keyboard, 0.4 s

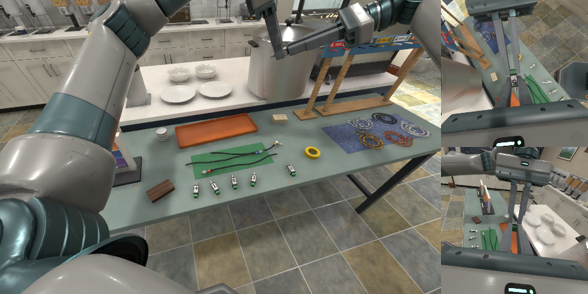R 206 159 561, -86 44 25, 21 -13 97, 13. L 174 173 570, 46 89 2, -21 13 -97, 17. Camera 1385, 0 70 71, 100 0 0

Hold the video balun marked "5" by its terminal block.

R> x13 L> z18
